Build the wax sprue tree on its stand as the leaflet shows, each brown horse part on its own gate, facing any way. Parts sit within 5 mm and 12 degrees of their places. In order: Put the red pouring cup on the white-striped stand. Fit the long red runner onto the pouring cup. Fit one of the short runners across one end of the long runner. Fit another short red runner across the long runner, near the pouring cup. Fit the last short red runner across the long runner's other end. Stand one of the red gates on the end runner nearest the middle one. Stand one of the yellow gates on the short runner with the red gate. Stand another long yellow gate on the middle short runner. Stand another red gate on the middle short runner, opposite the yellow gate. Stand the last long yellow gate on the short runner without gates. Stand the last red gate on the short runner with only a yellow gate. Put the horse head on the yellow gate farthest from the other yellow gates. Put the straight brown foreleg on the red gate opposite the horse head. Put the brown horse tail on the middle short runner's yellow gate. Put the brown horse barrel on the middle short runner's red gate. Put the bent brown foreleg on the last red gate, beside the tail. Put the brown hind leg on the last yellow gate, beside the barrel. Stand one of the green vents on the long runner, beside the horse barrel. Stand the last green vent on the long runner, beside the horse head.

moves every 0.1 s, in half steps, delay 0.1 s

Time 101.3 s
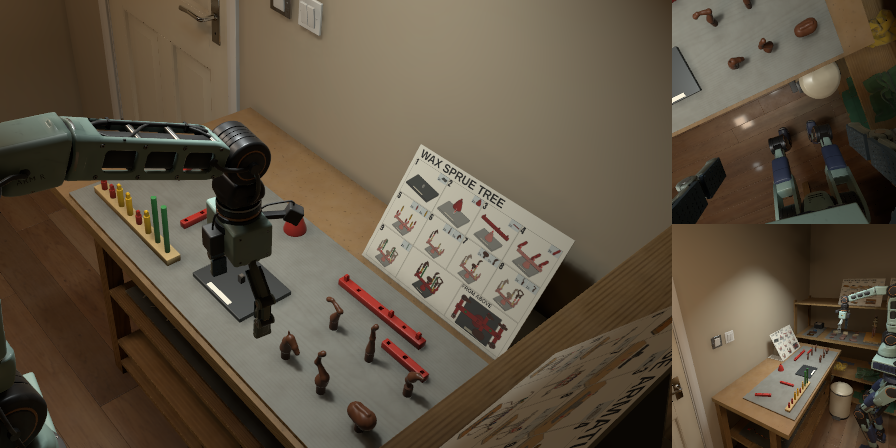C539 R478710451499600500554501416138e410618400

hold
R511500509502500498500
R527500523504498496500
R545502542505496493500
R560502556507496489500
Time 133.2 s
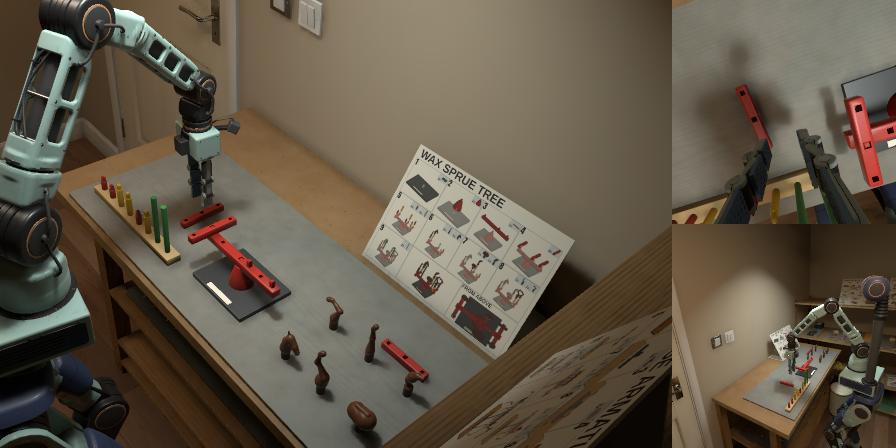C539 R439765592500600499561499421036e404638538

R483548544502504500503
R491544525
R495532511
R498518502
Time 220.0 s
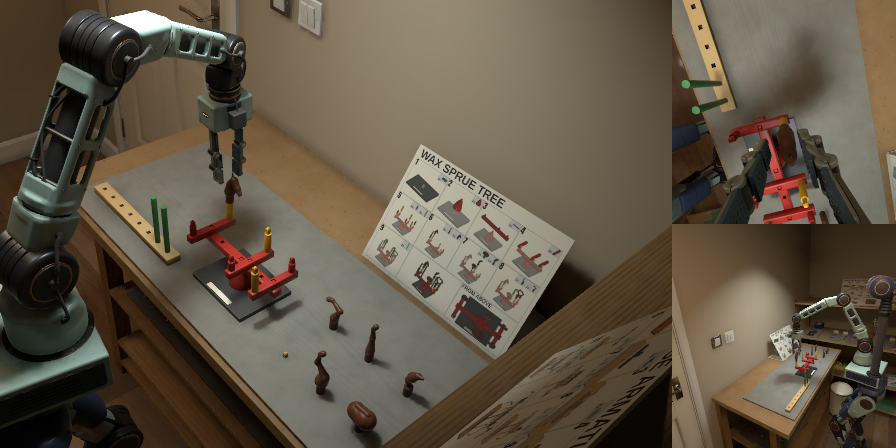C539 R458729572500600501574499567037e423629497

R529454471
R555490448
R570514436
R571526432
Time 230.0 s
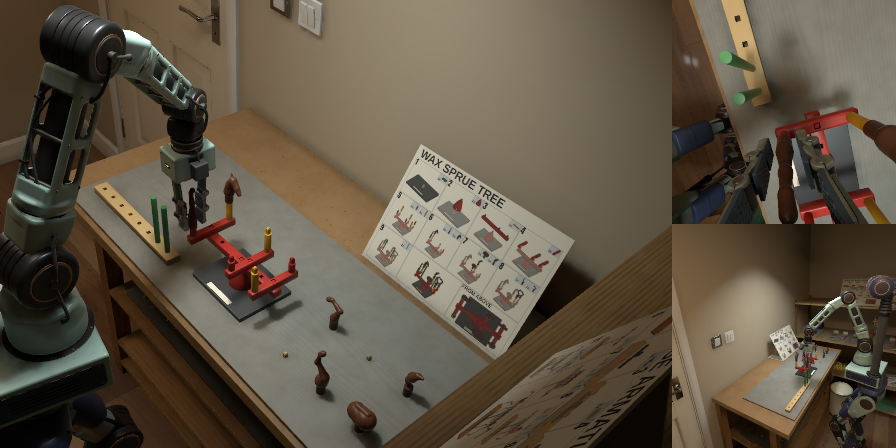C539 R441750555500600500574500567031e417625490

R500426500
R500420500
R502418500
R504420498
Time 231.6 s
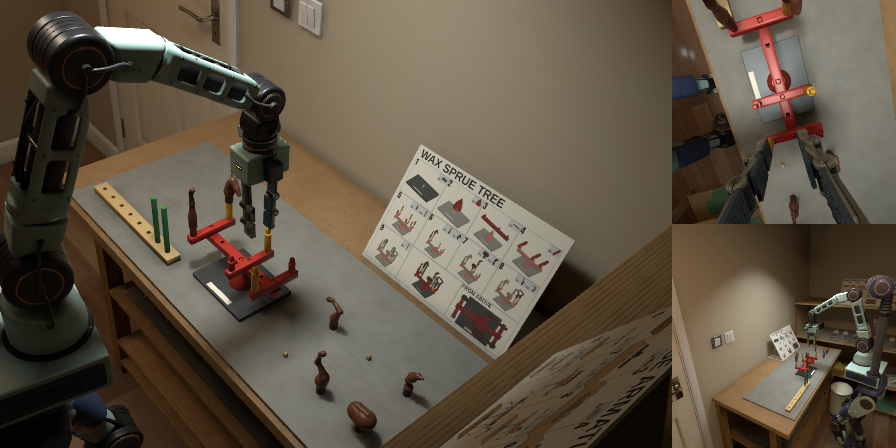C539 R484734525499600500575500567034e423624478

R584532443e549518507
R582532441e551522507
R584532441500500498503
R586532441
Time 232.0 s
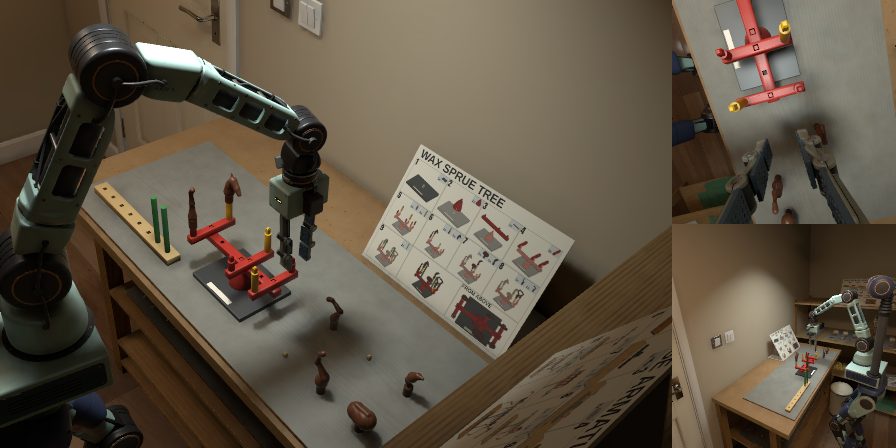C539 R502742512500600500575500567034e435629479

R586532439
R584532441
R586532441
R584532441
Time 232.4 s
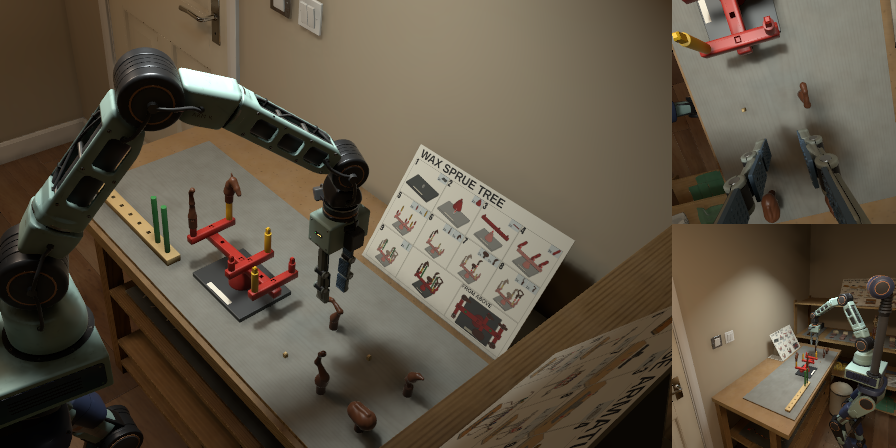C539 R524750497500600500575500567037e450637476

R584532441
R584532441500502498500
R584532441
R577530448
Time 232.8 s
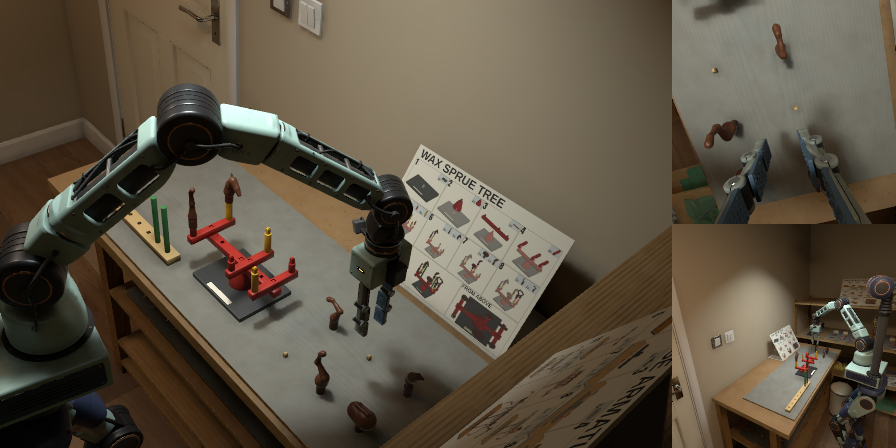C539 R543757484499600500575500566037e464650471

R566524455
R549518465
R536514476
R519506488
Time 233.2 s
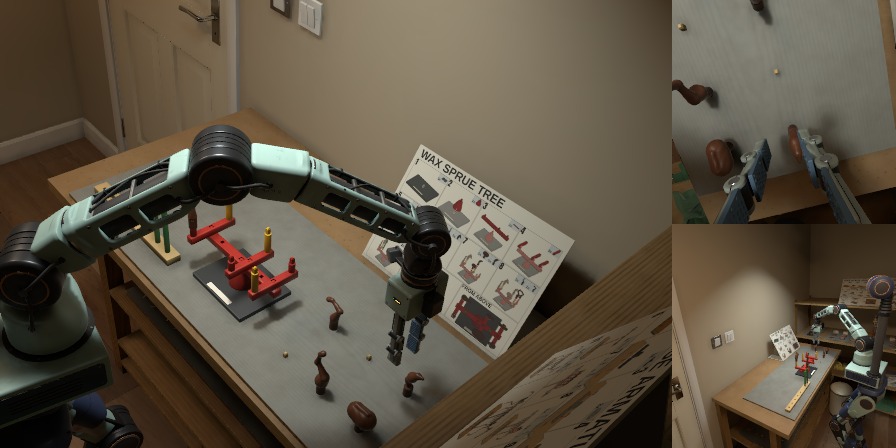C539 R554761476500600500575500566037e472660468

hold
hold
hold
R508520503
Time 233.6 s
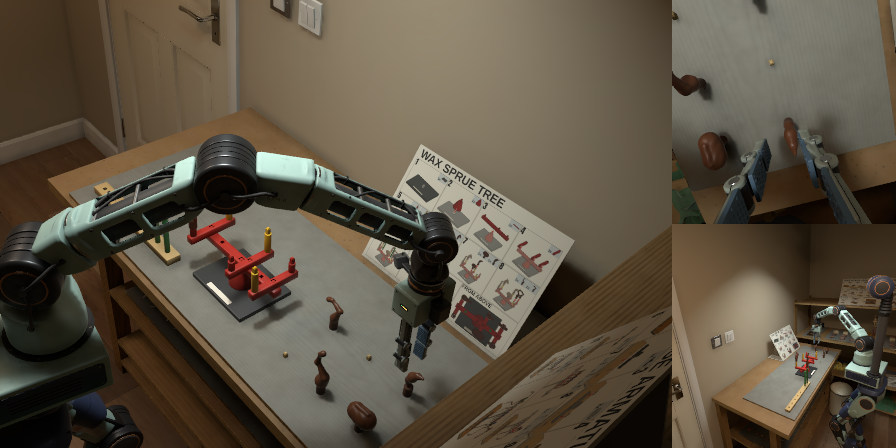C539 R555761475500600500575500566037e472661468

R515542506500502500500
R511566507
R504578502
R500572500
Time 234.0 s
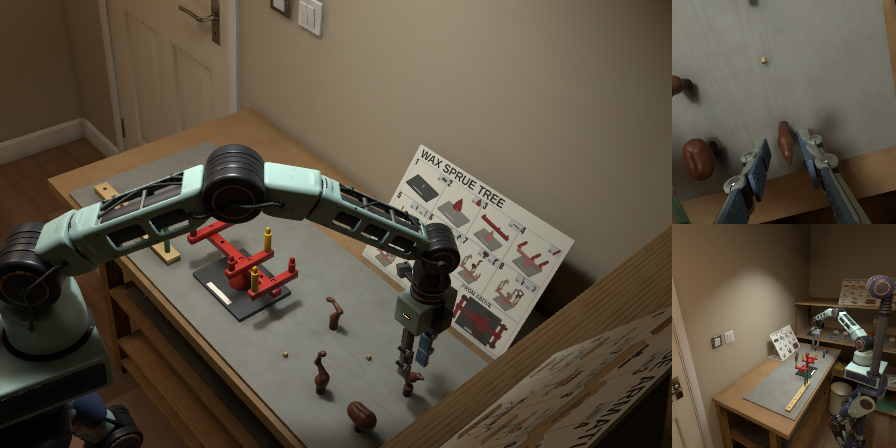C539 R557775476500600500576500565037e477669468

R500560500
R500542500
R500526500
R500512500
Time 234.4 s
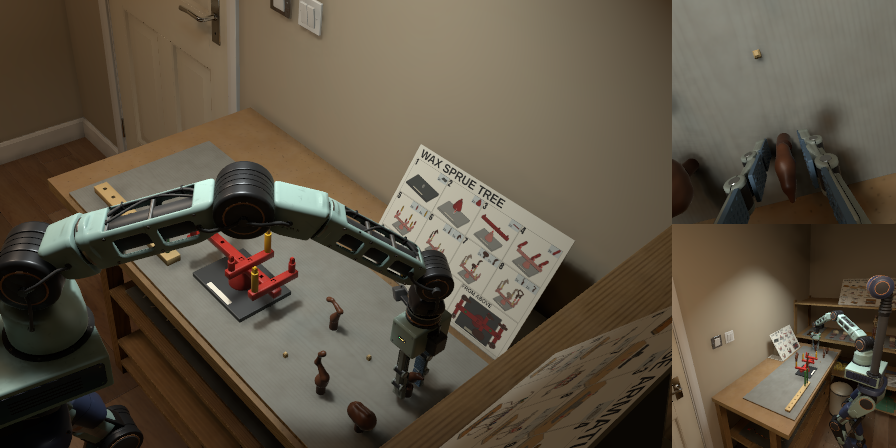C539 R557784476500600500576500565037e479674468

R500504500
hold
R500500500500500500463
hold
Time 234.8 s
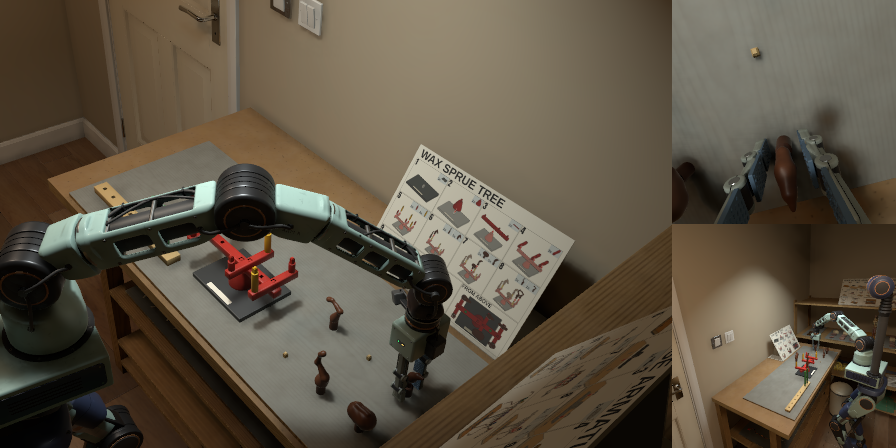C539 R557785476500600500576500565037e479674468

hold
hold
hold
hold
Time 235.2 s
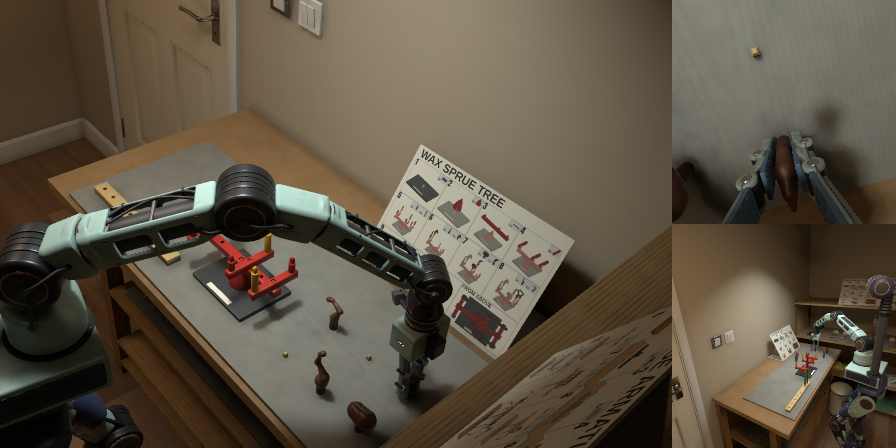C539 R557785476500600500576500565018e479674468

hold
hold
R500482500
R498464502
R485450514
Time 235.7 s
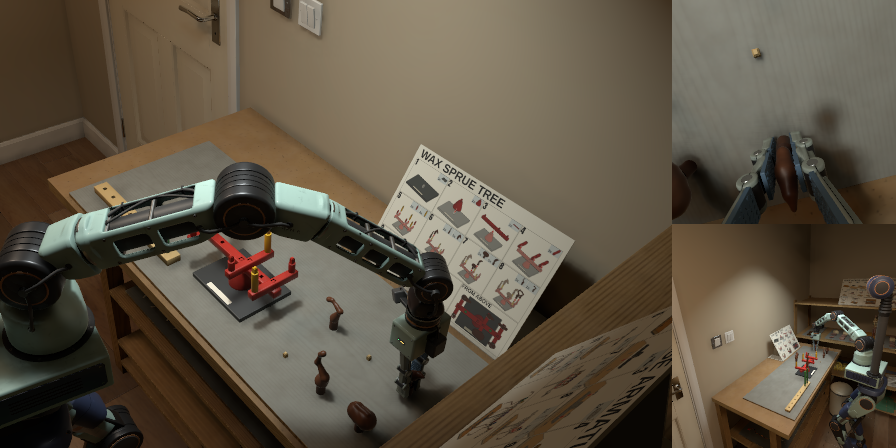C539 R556780477501600500576499565018e478671468

R467446530e472446521
R449452548
R434462561
R429466566
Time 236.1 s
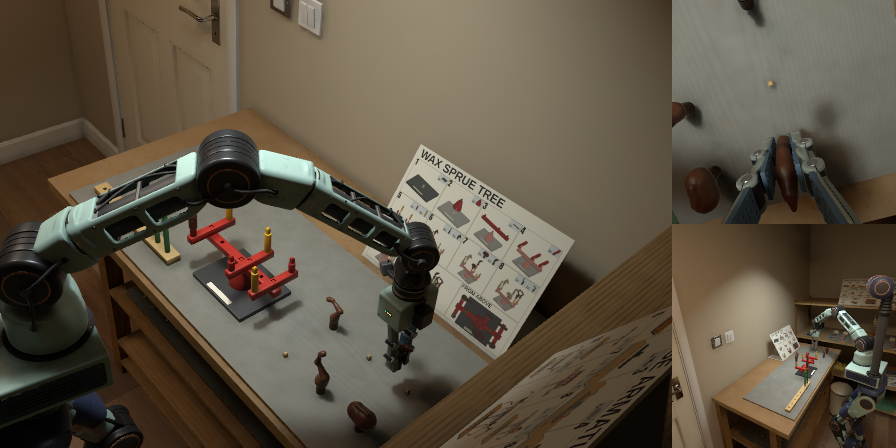C539 R544770488501600500576499565018e470658474

R428466564500498502500
R429466566
R427464568
R429466566
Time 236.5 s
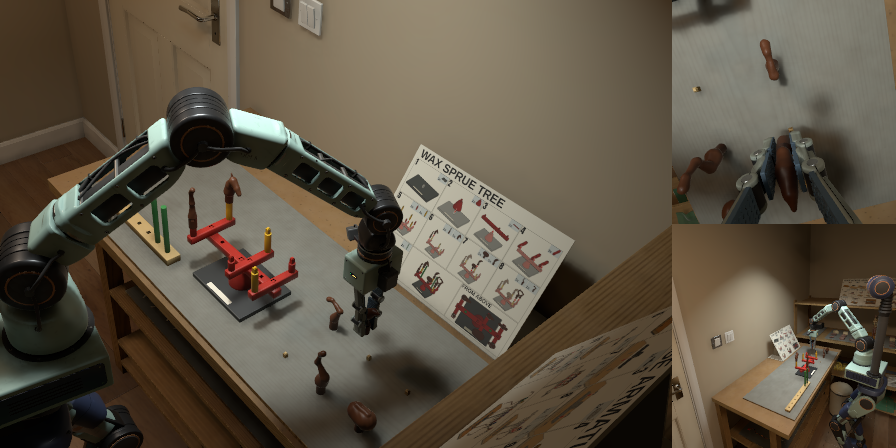C539 R530763501501600500575499566018e458645480

R431466566
R431466566
R429466566
R429466566
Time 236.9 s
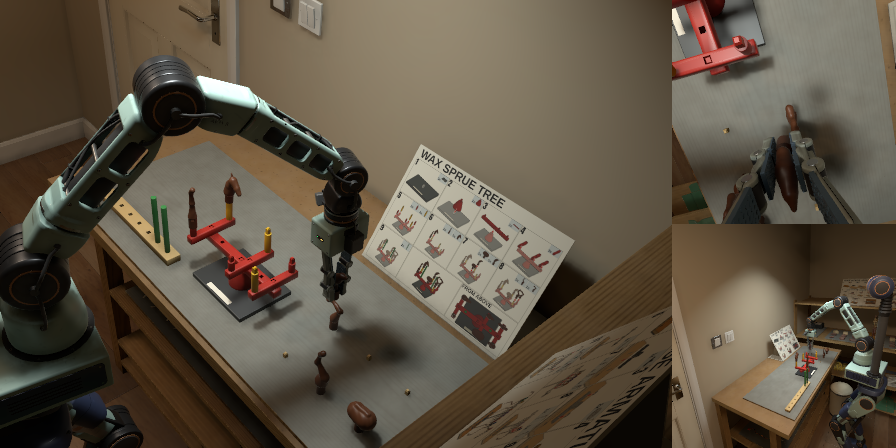C539 R514756515501600500575499566018e447637484

R431466566
R429466566
R429466566
R430466564
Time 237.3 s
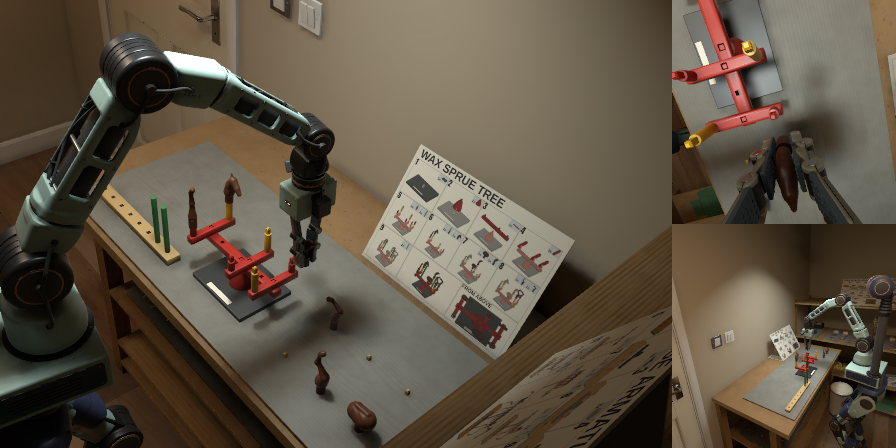C539 R499748530501600500575500566018e437631487

R431466566
R438470559e463488514
R447476548
R462490536
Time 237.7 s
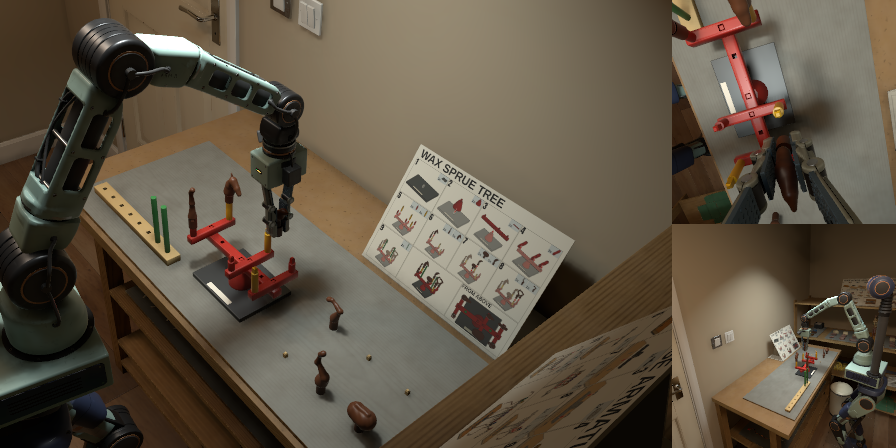C539 R485741543500600500575500566018e428628490

R474504525500498500500
hold
R498502502
R500500500
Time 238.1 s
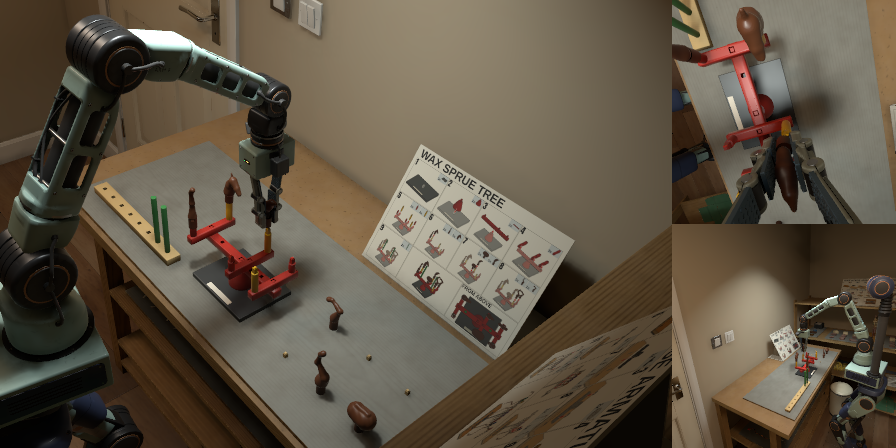C539 R481742546500600500575500567018e428628491

hold
hold
R502504504
R505510508
R505512506
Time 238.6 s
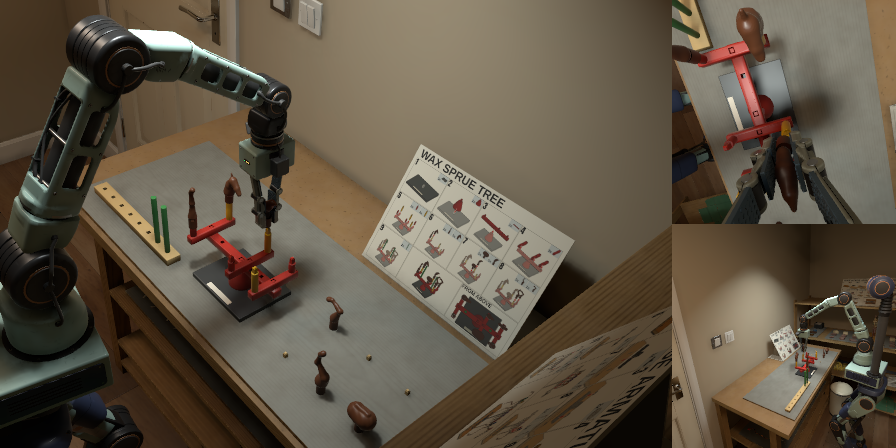C539 R481743546500600500575500566018e429629492

R502514502
R500516500
R500516500
R500516500
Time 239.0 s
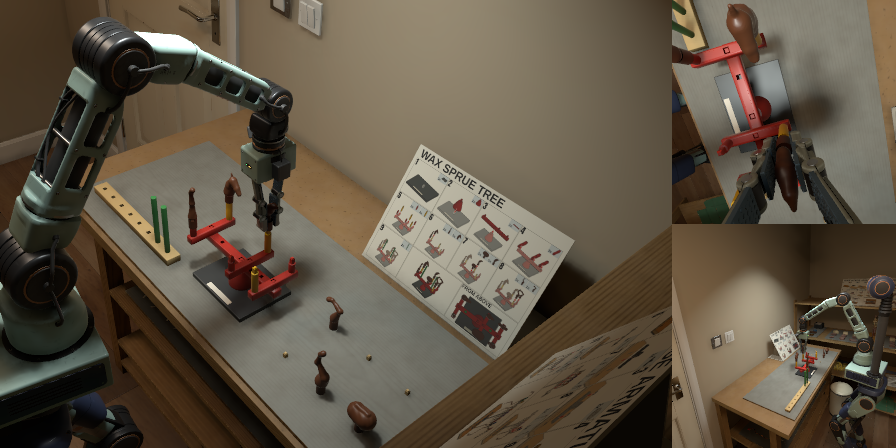C539 R482746547500600500575500566018e430630493

R500516500
R500510500
hold
hold
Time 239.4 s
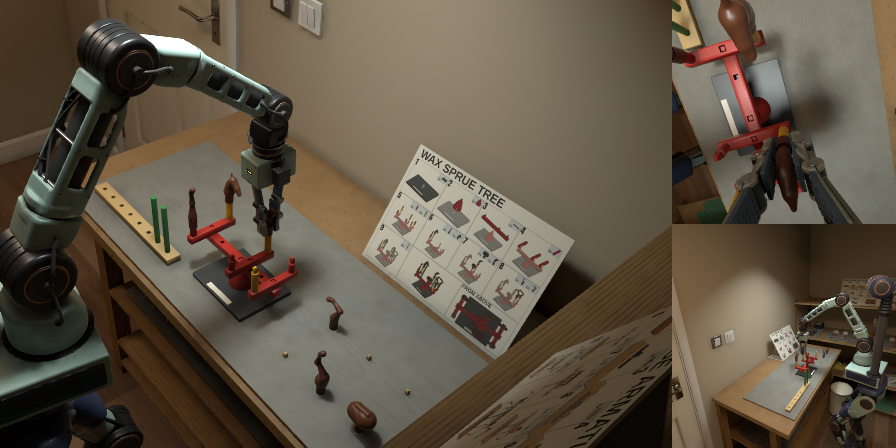C539 R482748547500600500575500566018e431631494

hold
hold
R500502500500500500513
hold
hold
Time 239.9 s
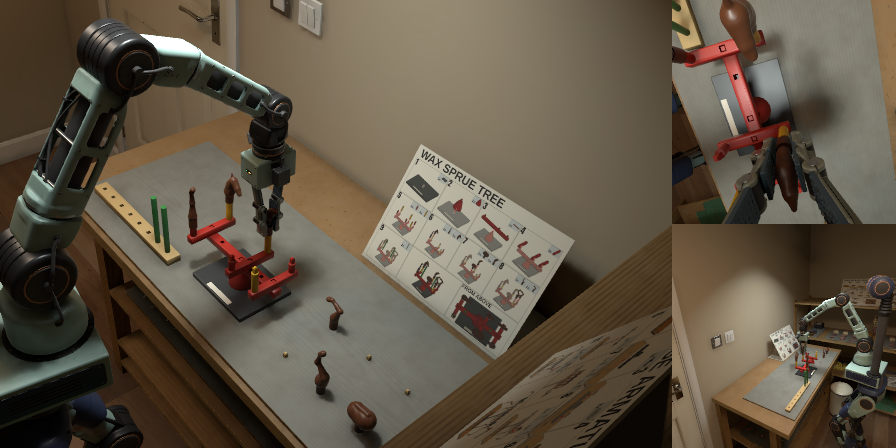C539 R482749547500600500575500566030e431631494

hold
hold
hold
hold
R500480500
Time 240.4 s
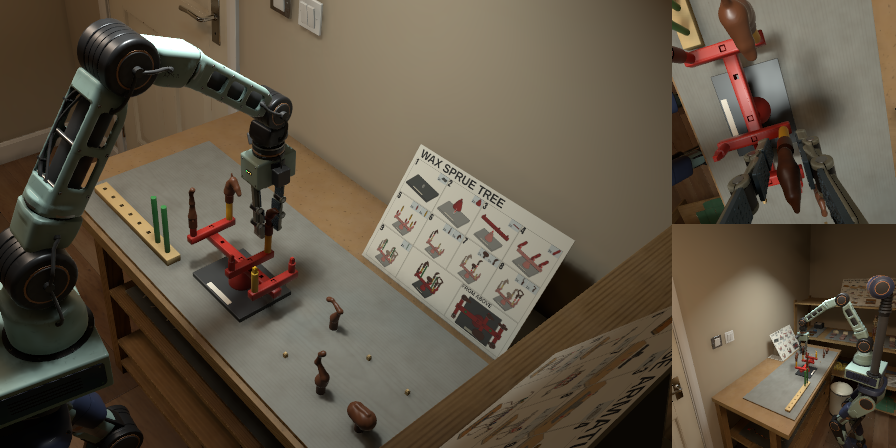C539 R482749547500600500575500566031e431631494

R500458500
R498438498
R500428498
R502422498
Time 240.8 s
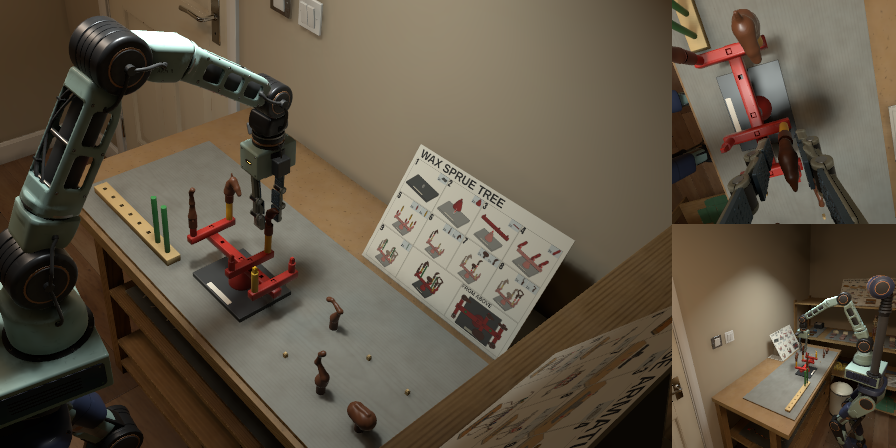C539 R482738547501600500575500567031e426628490

R505428493
R517450468
R532478438500500502503
R544510421
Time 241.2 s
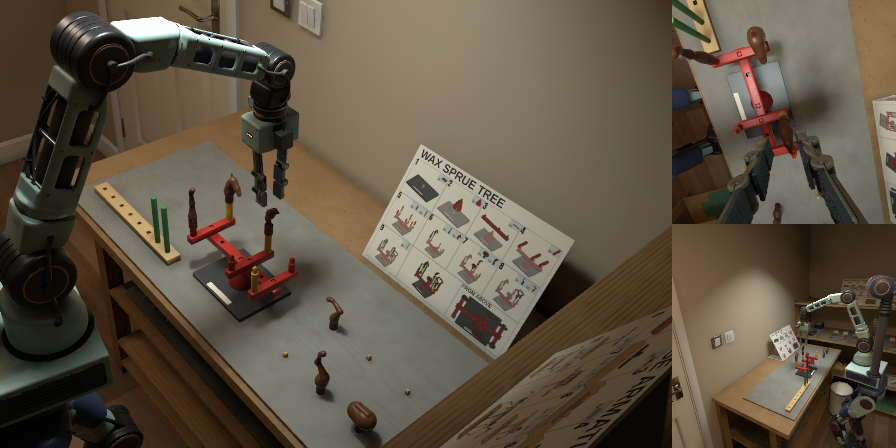C539 R485725540500600500575500567032e424625485

R547530417500500500505
R545538417
R547538413498500500503
R547538415
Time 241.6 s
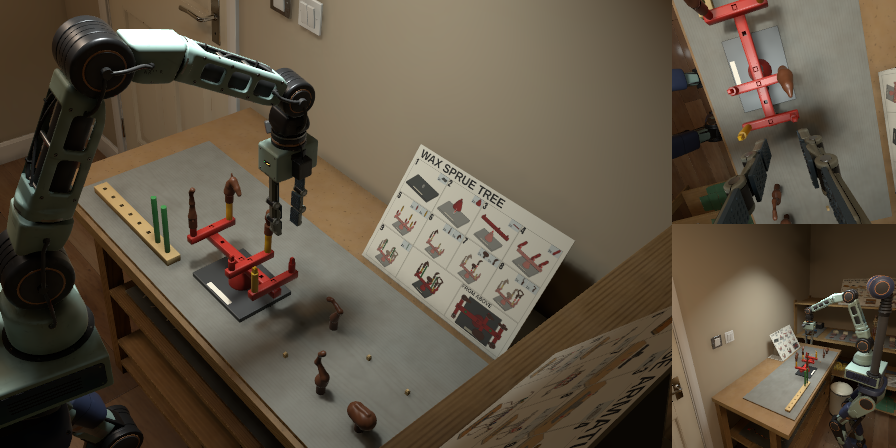C539 R496732521500600500575500566040e427625480

R549538414498500500504
R547538413
R545538415500500498503
R547540413
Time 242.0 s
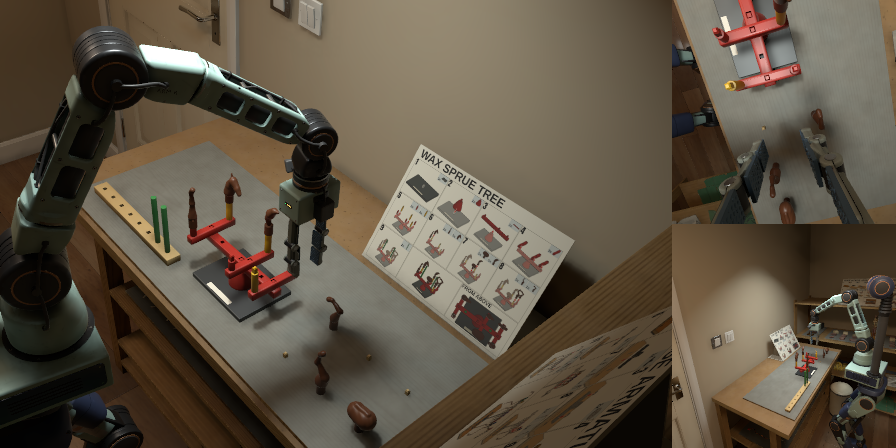C539 R506741502500600500575500567047e434628477

R547538413500500500504
R547536417
R547538415e541522486
R547538415
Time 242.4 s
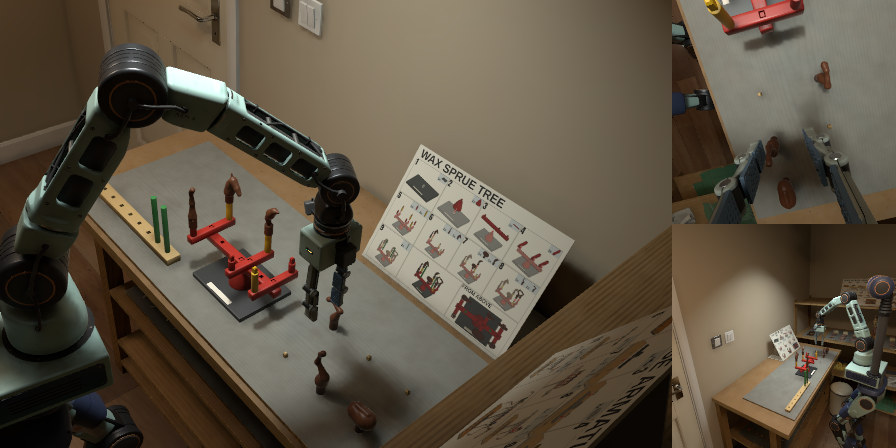C539 R516748485499600501575500567050e444632472

R545538417498500498505
R545536415
R545536417
R542536425
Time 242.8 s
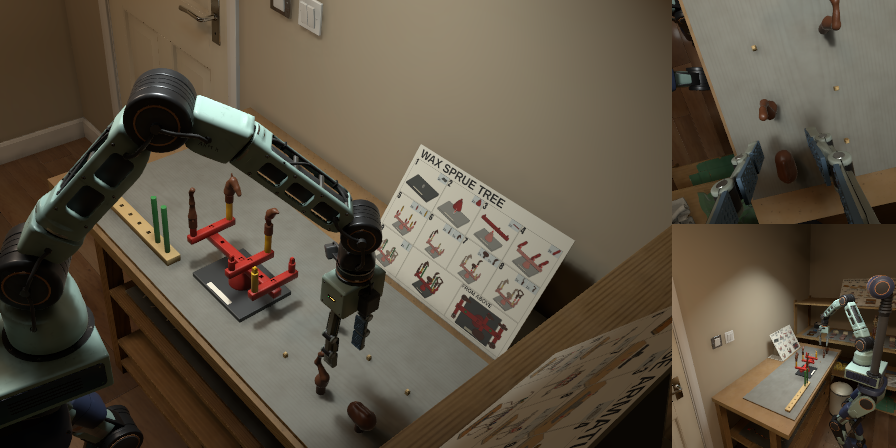C539 R526757467499600500575500567055e454639466

R536534438
R522532461
R510530481
R503520494
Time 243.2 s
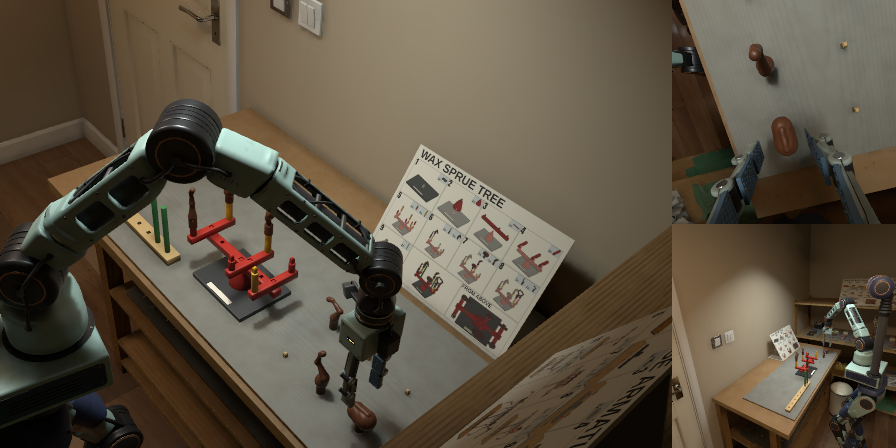C539 R532765455500600500575500567055e460645461

hold
hold
hold
R500520500
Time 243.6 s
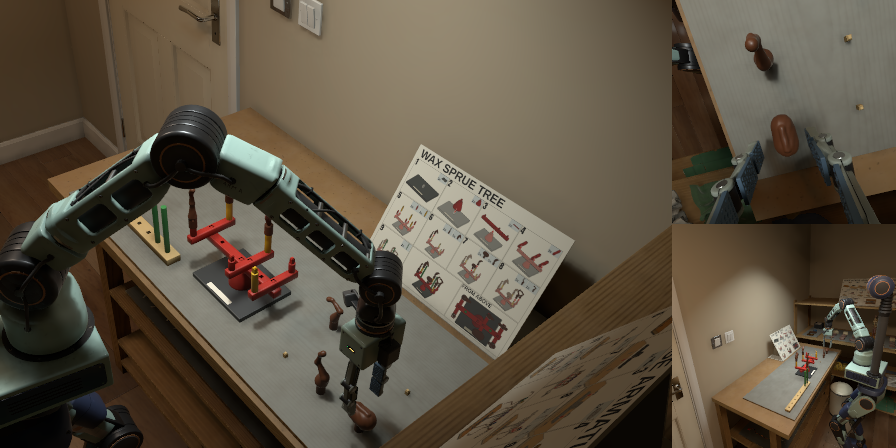C539 R532766455500600500575500567055e461645461

R502540498500502500500
R502550498
R500548498
R500536500
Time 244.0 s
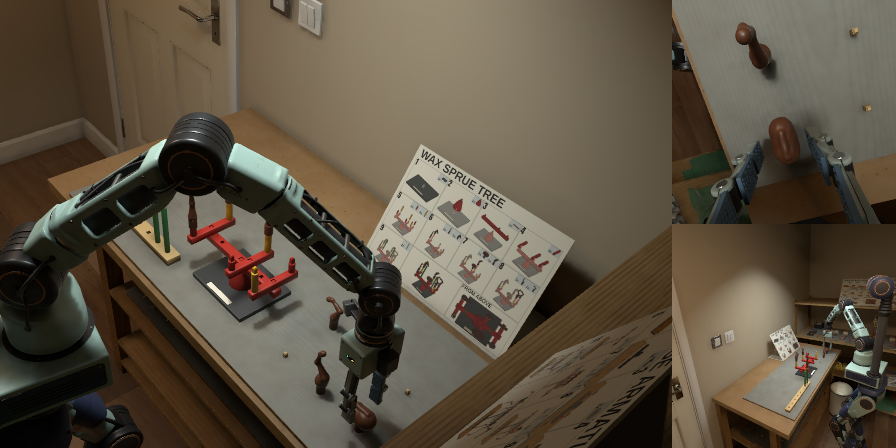C539 R533776454500600500575500566055e465650461

R500526500
R500512500
hold
hold
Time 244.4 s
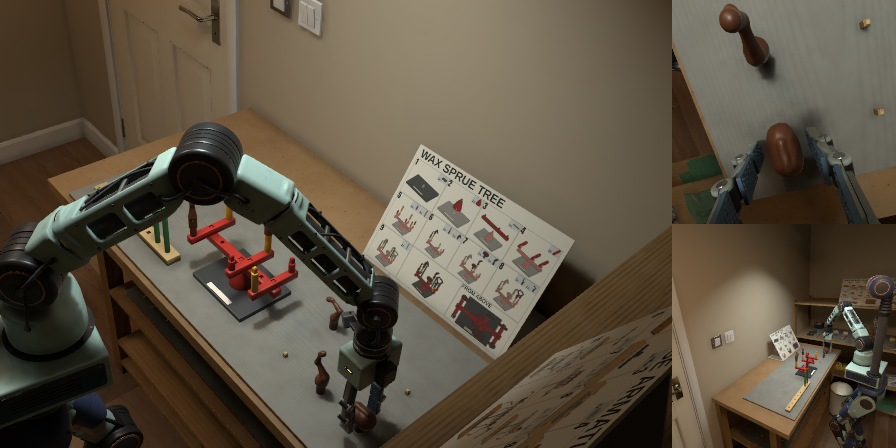C539 R533779454500600500575500566056e466652461

R500500500500500500460
R500500500500500500460
R500500500500500500460
R500500500500500500460
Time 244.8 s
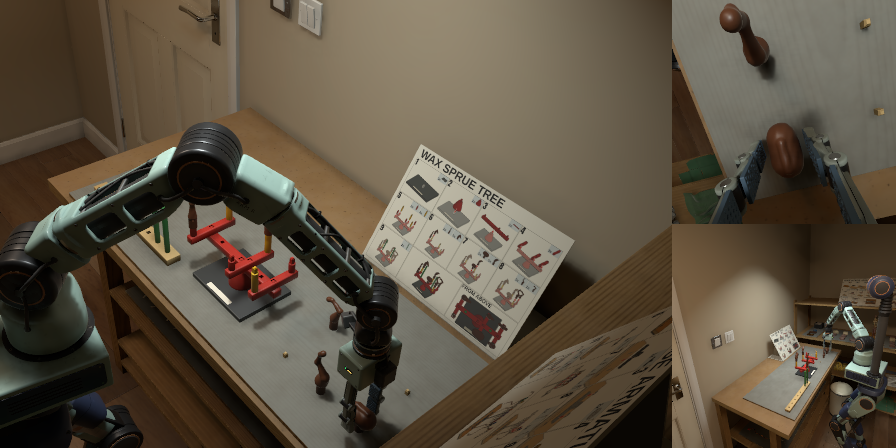C539 R533779454500600500575500566038e466652461

R500500500500500500465
hold
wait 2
R500482500
R500464500
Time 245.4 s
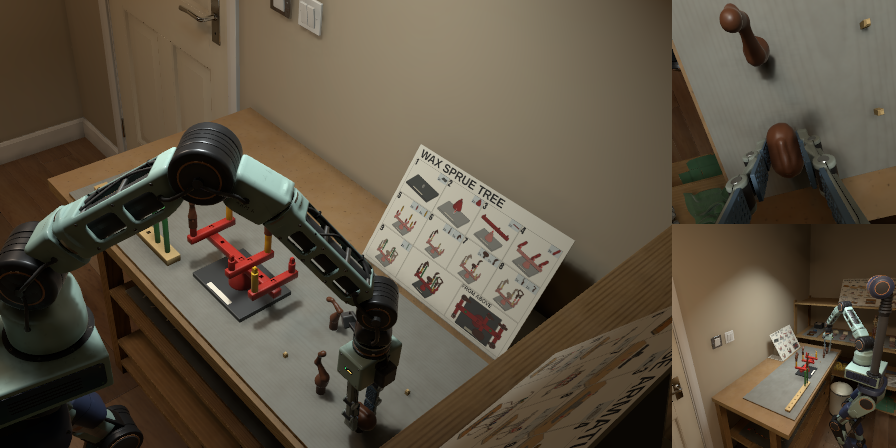C539 R533778454500600500575500566034e465651461

R500444500
R498432502
R495422507
R489422513e463464512
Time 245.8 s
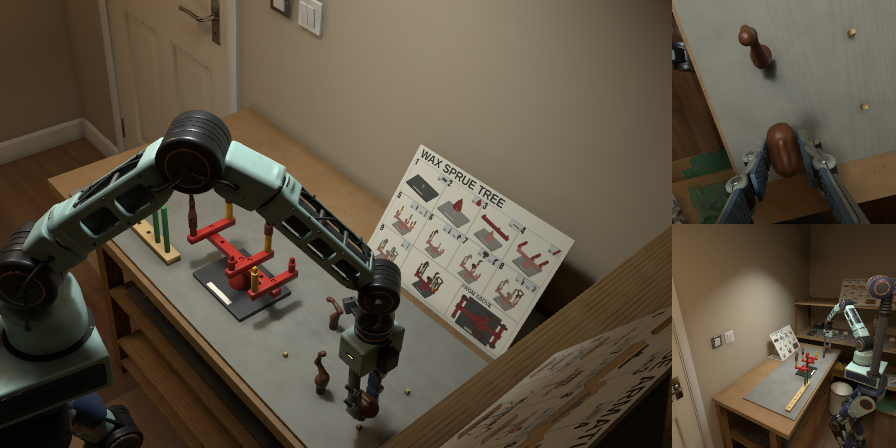C539 R532764455501600500575500566034e459644461

R476426525e458460519
R464434538
R453446553
R442462564
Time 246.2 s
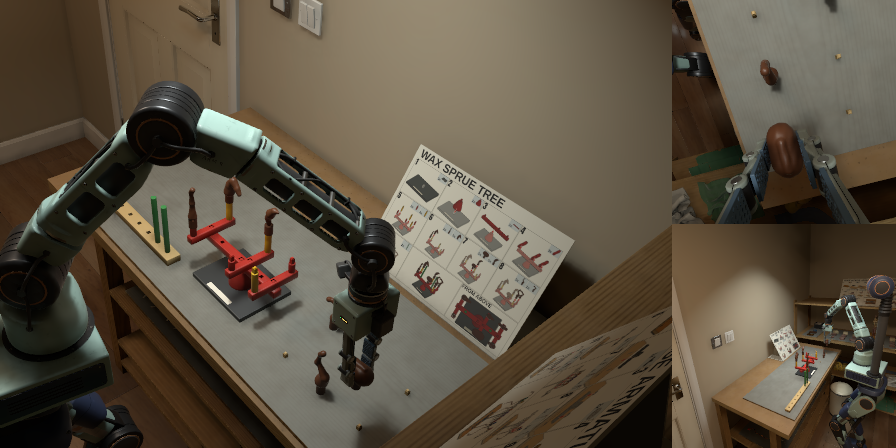C539 R525749463501600500575500566034e448635465

R437472571
R434478575
R434480575
R435482573
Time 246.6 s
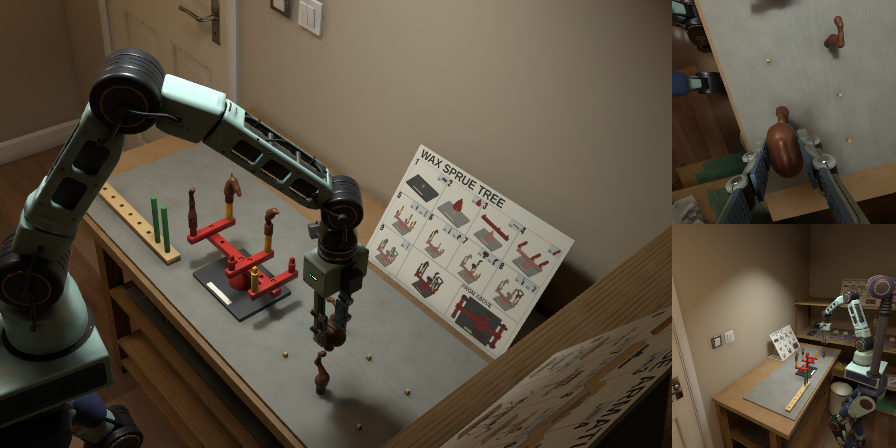C539 R510744479501600499575500566034e435627470

R434480575
R432480578
R433480573
R434480575502498502500
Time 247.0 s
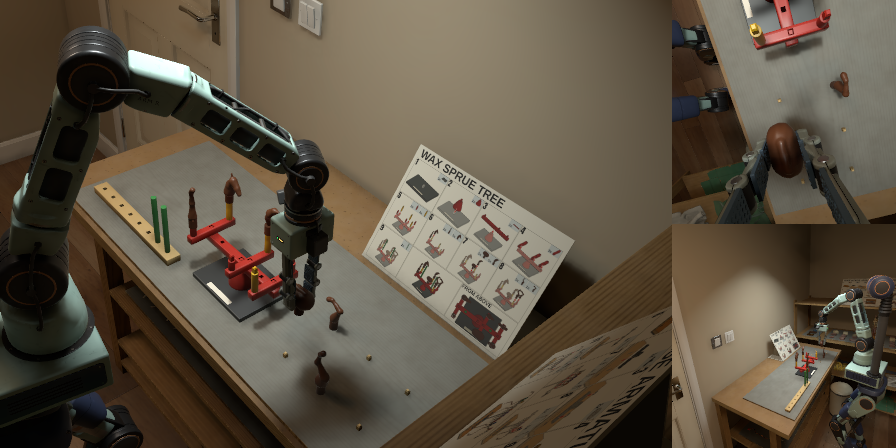C539 R495739496500600499575500566034e424623472

R434480575
R434480575
R434480575
R434480575
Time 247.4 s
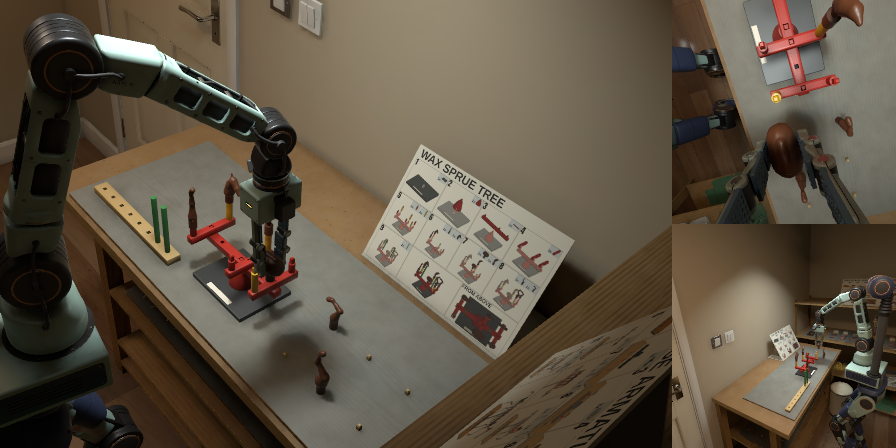C539 R480735513500600500575500567034e415620473

R435484573
R435494571
R446516560
R462536544
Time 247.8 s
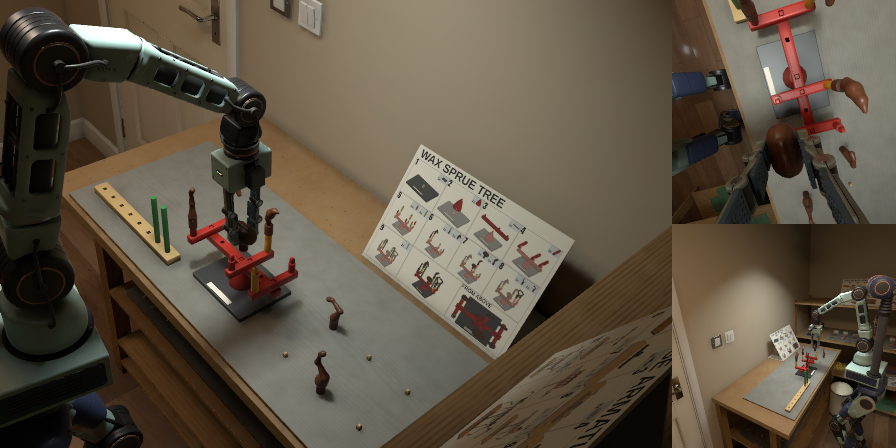C539 R468733526500600499575500567034e412620475

R480542524
R493534509
R498520500
hold
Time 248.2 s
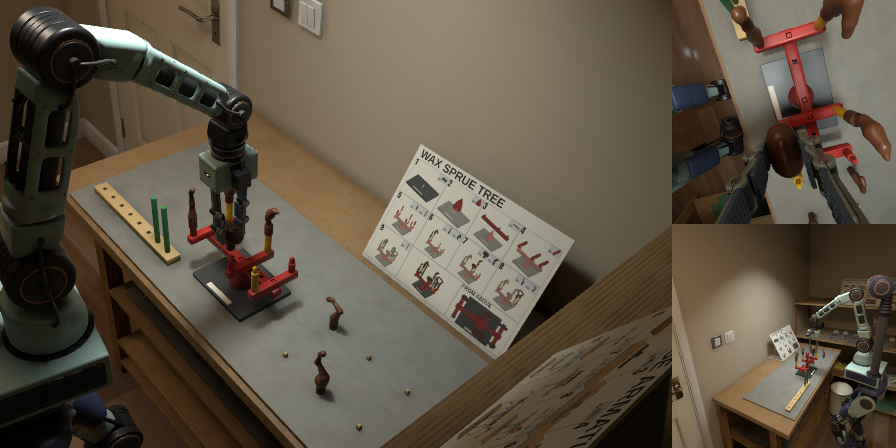C539 R464741531499600500575501566034e415621478

hold
hold
hold
R502510500500498498500
R502518498500496498500
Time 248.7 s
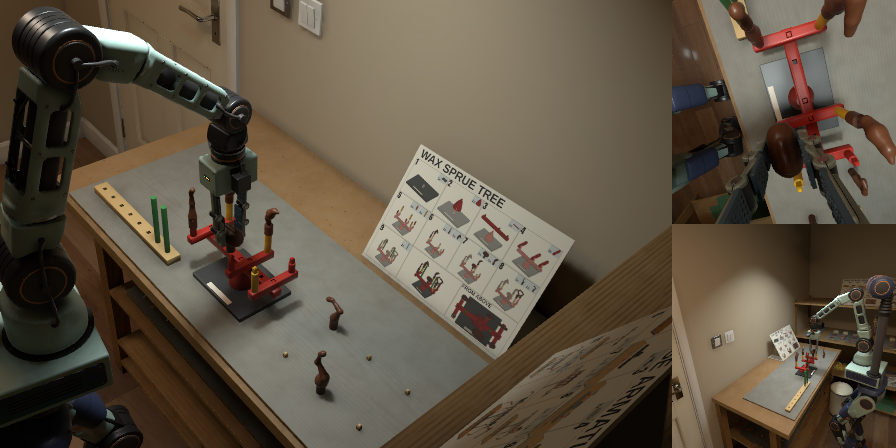C539 R464742531500600500575500567034e415621479

R502520498
R500520498
R500522500
R498520500
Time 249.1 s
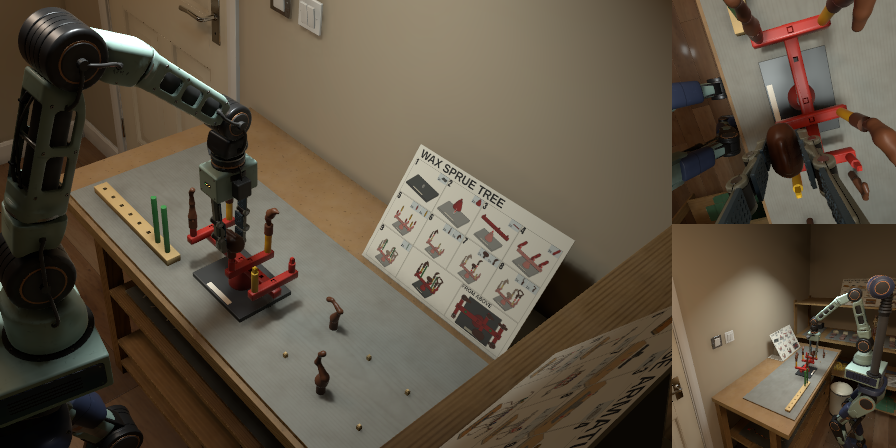C539 R464747530500600500574500568034e417622480

R500510500
R500502500
hold
hold
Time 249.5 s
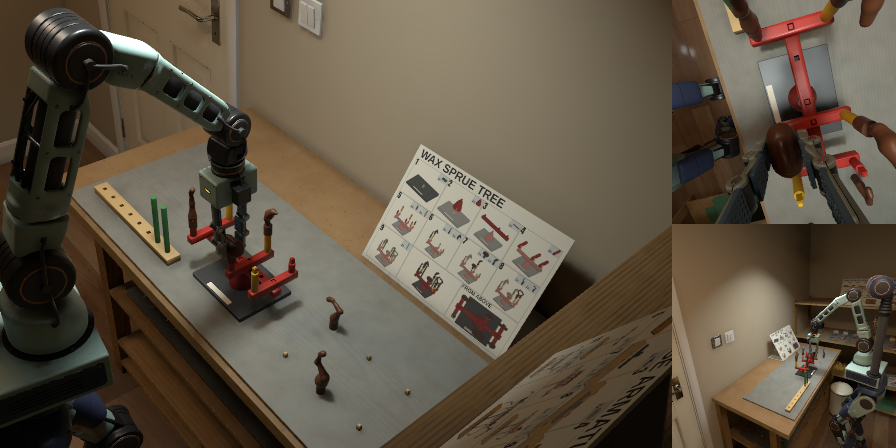C539 R464749530500600500574500568034e418622481

hold
hold
R500500500500500500514
hold
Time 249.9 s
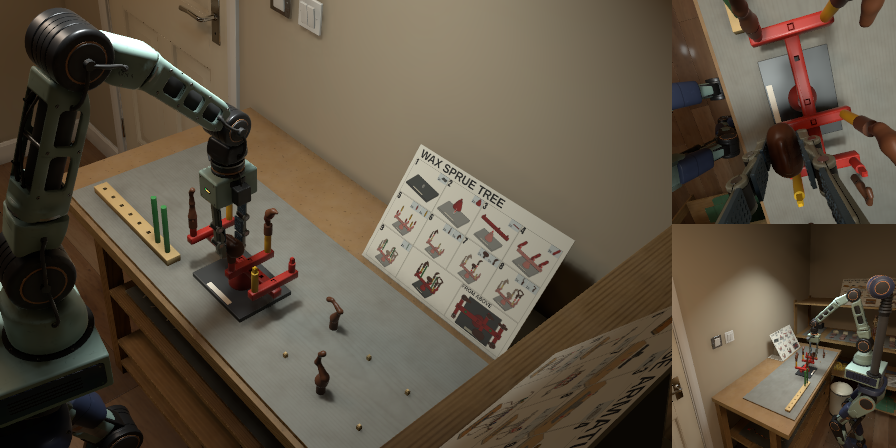C539 R464749530500600500574500568037e418622481

hold
hold
hold
hold
R500482500
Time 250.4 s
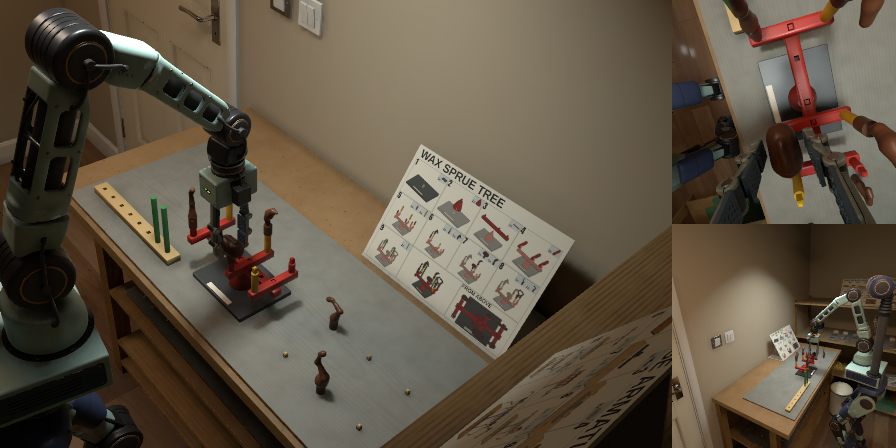C539 R464749530500600500574500568048e418622481

R500460500
R502440500
R508436497
R531452493
